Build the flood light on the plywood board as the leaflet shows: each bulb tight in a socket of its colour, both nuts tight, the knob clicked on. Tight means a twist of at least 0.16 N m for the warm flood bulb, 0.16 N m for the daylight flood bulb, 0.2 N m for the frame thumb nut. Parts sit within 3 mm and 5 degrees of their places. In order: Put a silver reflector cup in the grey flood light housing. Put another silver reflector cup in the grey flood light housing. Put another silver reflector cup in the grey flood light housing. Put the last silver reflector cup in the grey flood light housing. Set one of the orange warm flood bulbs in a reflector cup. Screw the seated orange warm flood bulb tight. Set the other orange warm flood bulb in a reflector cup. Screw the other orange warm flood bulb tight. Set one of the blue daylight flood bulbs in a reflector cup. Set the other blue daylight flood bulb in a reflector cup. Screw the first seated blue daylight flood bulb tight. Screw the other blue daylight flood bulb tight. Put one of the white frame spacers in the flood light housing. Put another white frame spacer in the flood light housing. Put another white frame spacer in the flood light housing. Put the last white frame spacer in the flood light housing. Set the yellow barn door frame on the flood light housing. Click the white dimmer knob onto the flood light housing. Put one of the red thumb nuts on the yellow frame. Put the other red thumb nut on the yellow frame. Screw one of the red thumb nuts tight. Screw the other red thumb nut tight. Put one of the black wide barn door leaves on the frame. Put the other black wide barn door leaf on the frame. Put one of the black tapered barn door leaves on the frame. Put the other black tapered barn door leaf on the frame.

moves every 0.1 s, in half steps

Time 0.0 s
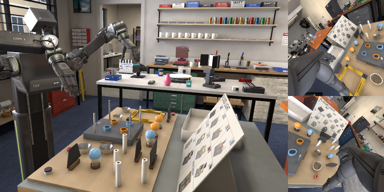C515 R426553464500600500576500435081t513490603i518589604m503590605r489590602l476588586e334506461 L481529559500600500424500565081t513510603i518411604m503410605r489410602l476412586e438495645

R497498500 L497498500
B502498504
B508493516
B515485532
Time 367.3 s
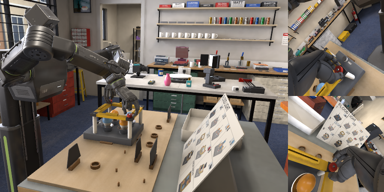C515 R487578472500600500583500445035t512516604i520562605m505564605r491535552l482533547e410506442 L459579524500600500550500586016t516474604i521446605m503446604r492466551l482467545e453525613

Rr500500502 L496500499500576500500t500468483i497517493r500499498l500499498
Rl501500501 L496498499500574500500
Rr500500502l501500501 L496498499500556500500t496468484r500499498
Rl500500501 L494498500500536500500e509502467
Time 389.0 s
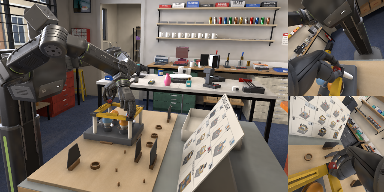C515 R487579472500600500538500408016t514525604i522554605m505552605r491536547l482535543e419505457 L459579526499600500590501543011t515468602i521448605m510440607r492464547l482465543e457527601

R501500501500498500500t502507498i498495499m500497499 L506498497t498493498i499505499m498507499
Rt500499500i500501500m500501500 L503498500500496497500t496502501i499500500m498499501
R501500501500496500500i501501500m500501500 Lt496503501i500499500m499499500
Rt501499500i501502500m500502500 L499500499500494497500t497503500i499499499m499499499
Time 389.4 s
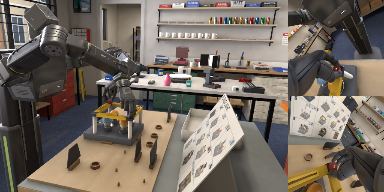C515 R487579472500600500539500408020t512522604i522556606m504554605r491536547l482535543e418505457 L459579526499600500590501544016t514470603i521445606m508436608r492464547l482465543e457526602

R500498500500496500500t502499500i500503500m500502500 L496500496t498503500i499499499m499499499
R499498499500496500500t501495500i500506500m500506500r500499501l500500501 L493500493499494499500t499508500i499496499m499497499r500501501l500500501
R499496499500496500500t501493500i499506500m501509500r500500503l500499503 L491498489t500511501i499492500m498496498r500502503l500501503
R496496499501496499500t500494500i498504500r500500504 L488496489500494500500t500510501i499491500m498498498r500501505
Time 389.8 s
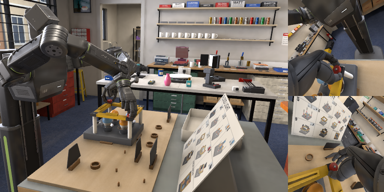C515 R488579472500600500541500409030t513518604i522561606m505560605r492536548l482535544e418504457 L459579526500600500589500546027t512477603i521441605m507434607r492465548l482465544e457526602

Rt499497500m501503500r500497504l501498504 L490496490t500507501i498492500m498502499l501502504
R494496500500498500500t499500500r500498504l500500503 Li499499501m499504500r500500502l500500503
Rr500499503 L496496499r500500502
Rr500501503l500500501 Ll500500501
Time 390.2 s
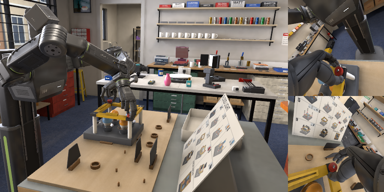C515 R487578472500600500542500409035t513516604i520562606m505563605r492534553l482534548e418504456 L458579524500600500588500548035t512483604i519436606m505436606r492466552l482466548e457526602

Rr500500502l500500501 Lr500500502l501501502
hold
Lr500500502
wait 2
R497498500500498500500l501499501 L497500500500498500500
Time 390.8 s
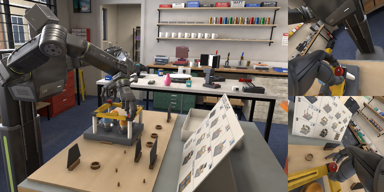C515 R487578472500600500542500409034t513516604i520562606m505563605r492534555l481534549e418504456 L458578524500600500588500548034t512484604i519437606m505437606r492466555l482467550e456526602

R497492500500496500500 L497494500
R497480500 L497482500
R500454497 L503462503500494500500
R503420491501496499500e480470498 L512440505500488500500
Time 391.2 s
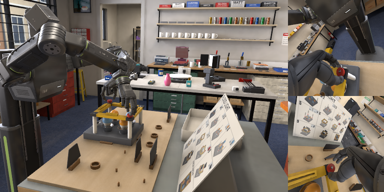C515 R487576472500600500544500410034t513516604i520562606m505563605r492534555l482533550e417503456 L458576524500600500587500549034t512484604i519437606m505437606r492466555l482467550e456525603

R516424471500484500500e476472491 L533442512500472500500
R533462441500462500500e479496467 L557466518500452500500e488482530
R552510415500444500500e488538437 L579494524500436500500e489494539
R562544399500434500500e493578411 L591512525500426500500e486500542
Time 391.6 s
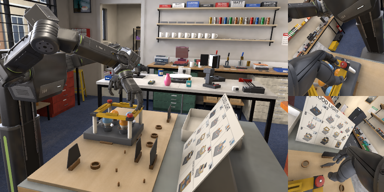C515 R494568462499600500562501422034t513516604i520562606m506563605r492534555l482533550e413501451 L468570528499600500570501571034t512484604i519437606m505437606r492466555l482467550e454522607

R564558393500430497500e492602405 L596518526500422500500
R561562390500430497500e494604421 L594518528501422499500
R560562392500430497500 L593518529500422497500
R560562395500430497500 L590516529500422497500
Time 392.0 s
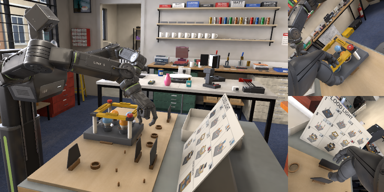C515 R505578445498600500588502453034t513516604i520562606m506563605r492534555l482533550e412517438 L484573532499600500532500595034t512484604i519437606m505437606r492466555l482467550e452522613

R551560410498442496500 L592518531500422497500
R533556438498462496500 L594518531499422499500e495494509
R516544465498480496500 L594518528499420499500
R504528487 L593518529500420497500
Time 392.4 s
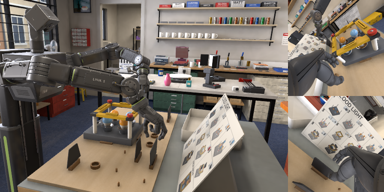C515 R511587435499600500596501473034t513516604i520562606m506563605r492534555l482533550e414529436 L500576537499600500488500599034t512484604i519437606m505437606r492466555l482467550e451522616

L593518529500420497500
R497504500 L593516529500422497500
L593518529500422497500
L594518528501422499500e513498463
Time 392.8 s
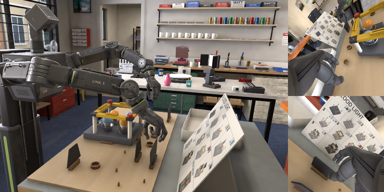C515 R511588435500600500596500474034t513516604i520562606m506563605r492534555l482533550e414530435 L514579542499600499450500587034t512484604i519437606m505437606r492466555l482467550e451520613

L594518528501422499500e517510458
L593518526501422499500e520524455
L593518526501420496500e522528447
L593518526501420496500e523534437
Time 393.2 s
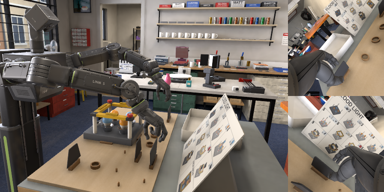C515 R512588435500600500596500473034t513516604i520562606m506563605r492534555l482533550e414530435 L532583547499600500414499552034t512484604i519437606m505437606r492466555l482467550e454522607

L577522523501432496500e523536437
L551528515500454497500
L526530508500474497500
L509522503
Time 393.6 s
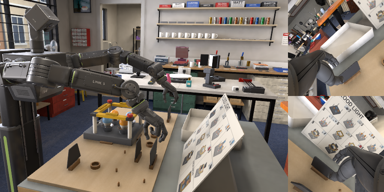C515 R512588435500600500596500474034t513516604i520562606m506563605r492534555l482533550e414530435 L541587550499600499404500528034t512484604i519437606m505437606r492466555l482467550e457527599

L501512501501496499500
hold
hold
hold
R497510503t500502500i500496499m500498500
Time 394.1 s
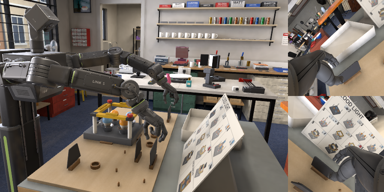C515 R512588435500600500596500473034t513516604i520562606m506563605r492534555l482533550e414530435 L541588550500600500404500527034t512484604i519437606m505437606r492466555l482467550e458528598

R497520503t500505500i500494499m500496500
R497536503i500494500m500496500
R499546501t500504500m500495500
R499546501t500504500i500498500m500496500
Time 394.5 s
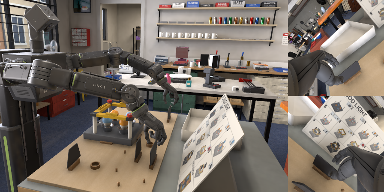C515 R512593435500600500596500473025t513521604i520556605m505559605r492534555l482533550e415533436 L541588550500600500404500527034t512484604i519437606m505437606r492466555l482467550e458528598

R496540502t500506499i499497499m500497499
R496526502t500501500i500499500m500499500
R496514502t500504499i500498500m500498500
Rt501513496i499493498m499493498r500500498l500500498
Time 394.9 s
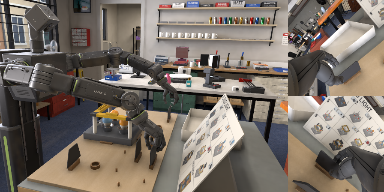C515 R512599435500600500596500474019t513524604i520554605m505556605r492534555l482533550e416536436 L541588550500600500404500527034t512484604i519437606m505437606r492466555l482467550e458528598

Rt500502500i500499500m500499500r500501500l500500501
R497500500t500496502i500502501m500501501r500500501l500500501
Rt499492503r500500501l500500501
Rt500495501
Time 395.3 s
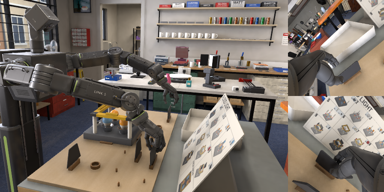C515 R512599435500600500596500474017t513525605i520554605m505554605r492534556l482533550e416536436 L541588550500600500404500527034t512484604i519437606m505437606r492466555l482467550e458528598

R496498502
Rt500507500i500494500m500495500
Rt500506500
Ri500493500m500494500
Rt500506500i500493500m500494500
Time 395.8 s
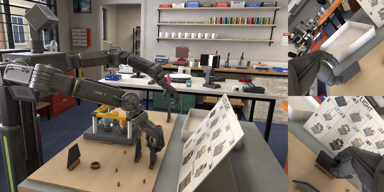C515 R512599435500600500596500474009t513529605i520550606m505551605r492534555l482533550e416536436 L541588550500600500404500527034t512484604i519437606m505437606r492466555l482467550e458528598

Ri500493500m500495500
Rt500505500i500494499m500494500
Rt500503499i500497499m500499499
Rt501508497i499495498m500498498r500500499l500500499
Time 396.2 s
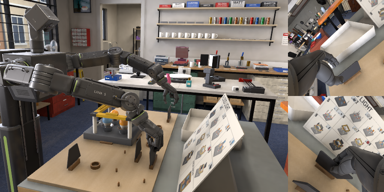C515 R512599435500600500596500473000t513532605i520544606m505545606r492534555l482533550e416536436 L541588550500600500404500527034t512484604i519437606m505437606r492466555l482467550e458528598

R496494502t501513495i498494497m500496497r500500497l501500498
R496488502t501515494i498492497m499494497
R496478502l501500498
R496468502i498491497r500500498l501500498
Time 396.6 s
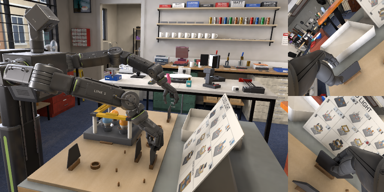C515 R512598435500600500596500473000t513534604i521544606m505545605r492534553l483533548e415535436 L541588550500600500404500527034t512484604i519437606m505437606r492466555l482467550e458528598

R497446503r500500498e502476504
R496418504r500500498l500500498e497460503
R489402523501502501500e492446503
R481402550503502500500t502514495r500500498l500500498e489440500
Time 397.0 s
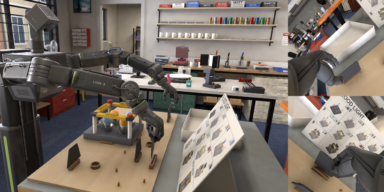C515 R512587436500600500596500473000t512533604i521543606m505545605r492534551l482533546e414529435 L541588550500600500404500527034t512484604i519437606m505437606r492466555l482467550e458528598

R472414580503504500500
R467428600503504500500
R463438610503506500500r500501498l500501499
R462444615504506501500
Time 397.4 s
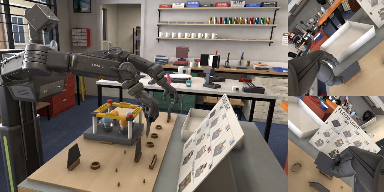C515 R507574450501600501596500471000t512533604i521543606m505545605r492534549l482533544e411519436 L541588550500600500404500527034t512484604i519437606m505437606r492466555l482467550e458528598

R460444616506506500500e500446527
R462444617506506500500e503450532
R462444617e506452538
R462446617504506501500t503514495i497492497r499501499l500501499e509458541
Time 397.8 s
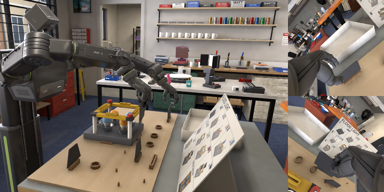C515 R501565469501600504595500467000t512533604i521543606m505545605r492534548l482534544e411510440 L541588550500600500404500527034t512484604i519437606m505437606r492466555l482467550e458528598

R462452615e510460545
R463460613504506501500e513464548
R468480593
R478504559
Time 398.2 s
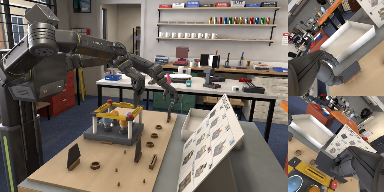C515 R495558488501600505594501465000t512533605i520543606m505545605r491535547l482535543e412503447 L541588550500600500404500527034t512484604i519437606m505437606r492466555l482467550e458528598

R487520529
R495520509503500500500
R496514502
hold
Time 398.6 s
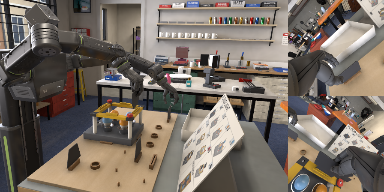C515 R493561491501600506593501464000t512533605i520543606m505545605r491535547l482535543e413504448 L541588550500600500404500527034t512484604i519437606m505437606r492466555l482467550e458528598

L494498500
hold
hold
hold
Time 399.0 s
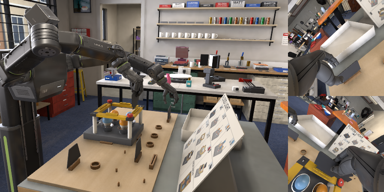C515 R493561492501600506593501464000t512533605i520543606m505545605r491535547l482535543e413504448 L541588550500600500404500527034t512484604i519437606m505437606r492466555l482467550e458528598

R499502499498500496500
R497504500498502493500t503512495m500496498r500501500
R496506499498502490500t503511496i497493497
R496506499500502492500
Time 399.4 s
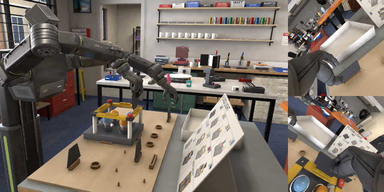C515 R493562491505600506593498464000t513533604i520543606m505545605r491536547l482535543e413504448 L541588550500600500404500527034t512484604i519437606m505437606r492466555l482467550e458528598

R496506499498500493500t502510496i498493497
Rt502510497i499494498m500497499
hold
hold
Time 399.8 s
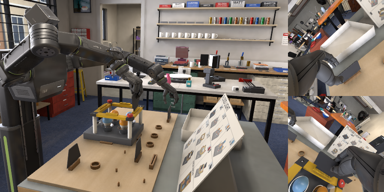C515 R493563491507600505593495464000t512533605i520544606m505545605r491536547l482535543e413504447 L541588550500600500404500527034t512484604i519437606m505437606r492466555l482467550e458528598

hold
R497498500499502499500t502509497 L497508500t500498500i500504499m500504499
R497500500497502497500 L497520500t500496500i500506499m500506499
R497502500 L496536499i500506500
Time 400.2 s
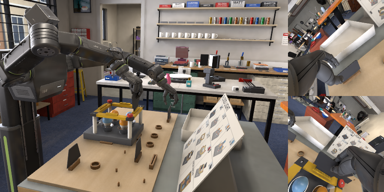C515 R493563491508600504593494463000t512533605i520544606m505545605r491536547l482535543e413504448 L541590550500600500404500527028t512481604i519441605m505441605r492466555l482467550e458528598

R497506500 L496546499t500496500i500504500m500505500
R496506496 L494544500t500496500i500503500
R496506493 L496538502t501498500m500501500
R496504496497500500500 L497524500t501486496i500508498m500506498r500500499l500500499
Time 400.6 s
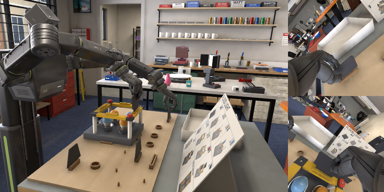C515 R493564491508600504593494463000t512533605i520544606m505546605r491536547l482535543e413504447 L541598550500600500404500527021t513478604i519445605m505444605r492466555l482467550e458532598

R496504502493500502500 L496514499t500498500i500501500m500501500r500501500l500499500
R497506506490500502500 L496506499t501488497i500505499m500506499r500500499l500500499
R499506507492500503500 Lt500506502i500496501m500498501r500500501l500500501
R499504504493500502500 Lt500505501m500498501
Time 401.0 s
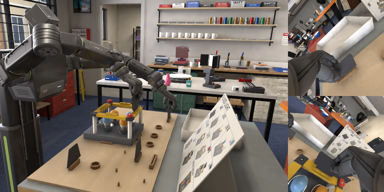C515 R493566492507600499593493463000t512533605i520544606m505546606r491536547l482535543e414504449 L541599550500600500404500527011t513471603i520447605m505448604r492466555l482467550e458533597

R499502501
hold
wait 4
L496496499
hold
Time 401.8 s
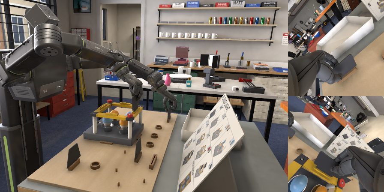C515 R493566492507600498593493463000t512533605i520544606m505546606r491536547l482535543e414504450 L541599550500600500404500527019t513477604i520445605m505445605r492466556l482467550e458533597

hold
hold
R497504500t503511496i498493497m500496498 Lt500498500i500502500m500503500
R497510500t503514495i498491496m500494497e504502507 Lt500496500i500504500m500505500
R497514500 Li500504500m500505500
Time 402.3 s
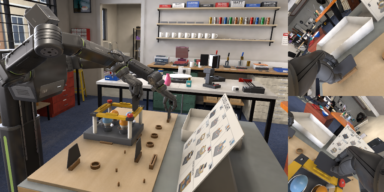C515 R493567492507600498593493463000t513533605i520543606m505545605r491536547l482535543e415504450 L541599550500600500404500527016t513475604i520446605m505447605r492466556l482467550e458533597

R497512500 Lt500496500i500505500m500505500
R496508499 Lt500497500i500505500m500505500
Rt503514494 Lt500497500i500505500m500505500
R497502497 Lt500497500i500505500m500506500
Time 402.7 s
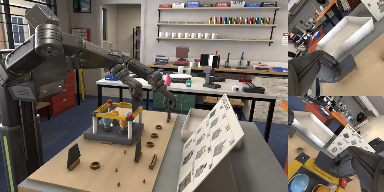C515 R493568492507600498593493463000t513533605i521543606m506545605r491536547l482535543e415504451 L541599550500600500404500527006t513471604i520452605m505454606r492466556l482467550e458533597

Lt500496500i500505500
Li500505500
Lt499500500i500502500m500502499
Lt500495498i499502498m500504497r500500499l500500499
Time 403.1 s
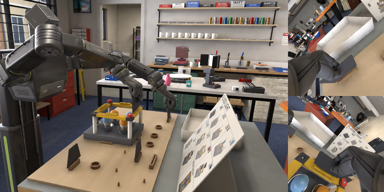C515 R493569492507600498593493463000t513533604i521543606m506545605r491536547l482535543e415504451 L541599550500600500404500527001t513469605i520456606m505456606r492466556l482467550e458533597

Lt501490496i499504497m499507496r500500497l500500498
Rt501507498i498496499m500497499 L494494500t501487495i499505497m499508496l501500498
R497498500500498500500t499500500i499500500m500499500 L494486500l501500498
Rt500499500i500501500m500501500 L496474502r500500498l501500498
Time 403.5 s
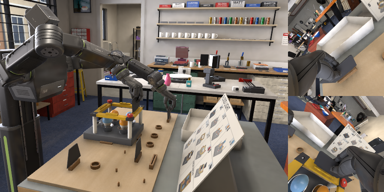C515 R493569492507600498593493464000t513532604i520544606m506545606r491536547l482535543e415504451 L541599550500600500404500527000t513468604i520456605m505457606r492466553l483467548e458533598

R496500499500500500500t500499500i501504501m500502500 L496464499r500500498e498482496
Rt501499499i501504500m500503499 L496440499r500500498l500500498
R496500499500500500500t500498500i501504500m500504500 L494406497r499500498l500500498
Rt500492500i500509499m500508500r500500501l500500502 L481384491
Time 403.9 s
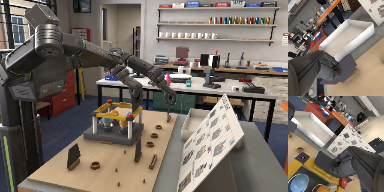C515 R493569492507600498593493464004t513530604i520544606m506548605r491536547l482535543e415504451 L541590550500600500404500527000t513468604i520456605m505457605r492466551l483467546e458528599

Ri499507499r500498505l500499503 L455380480i498505498r500500498l500500498e481430518
R497490500i499507498r500499504l500498505 L425400466499500501500e475426524
R497480500t500498500i500506499 L399426453e473428524
R499460499r500500502l500500503 L383450443499502501500r500499499l500499499e475448526
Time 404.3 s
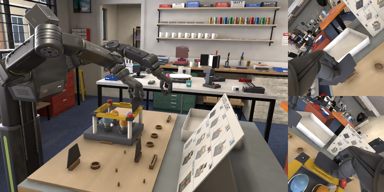C515 R493568492506600498593493464017t513523605i519551605m506555605r491534551l482533547e415504451 L534574546500600499404501527000t513468604i519456605m505457605r492466549l482467544e454516603

R499442499l501500501 L375462441497502503500e480464525
R498424490r500500502l501500501 L373464439496502502500
R498414473r500500502l501500501 L372464438
R501434443501498501500 L372466438497502503500r499499499l500499499
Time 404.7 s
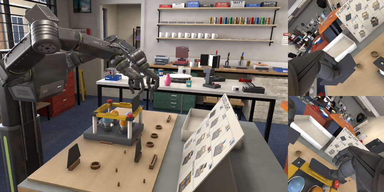C515 R494557490507600498593493464020t513523605i520555605m506555605r491535553l482533549e412500450 L512566535500600497404501528000t513468604i519456605m505457605r492465548l482466544e450509607

R501480411502494504500l500500501e474510451 L370466437497502503500
R504526387502492504500r500500501e475528439 L372466435
R505552374502492504500 L372466435497502503500
R504560373502492504500 L373466437e482454464
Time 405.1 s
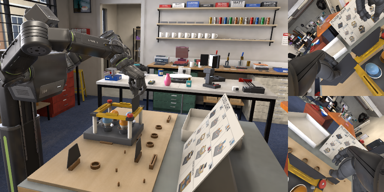C515 R495556477505600499594495467020t513523605i520555605m506555605r492534555l482533550e407503440 L494562526500600496404501528000t513468604i519456605m505457605r491465547l482465543e447502605

R504562373500492506500r500499501 L372466438497502503500e480454457
R504564378500492506500 L372466438497502503500e479454453
R503572385 L372466438497504503500e473448444
R502584404500494503500 L376476439e470450439
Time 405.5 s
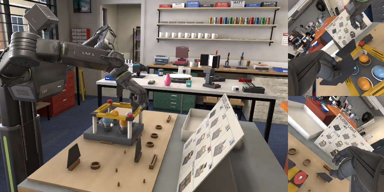C515 R496568453501600500596499472020t513523605i520555605m506555605r492534556l482533550e404512431 L471555513499600494404501530000t513468604i519456605m505457605r491465547l482465543e443494597

R500596426 L381492443496502502500e472456433
R500596453 L401516454
R499584475500498500500 L434536471
R498560493 L466542487
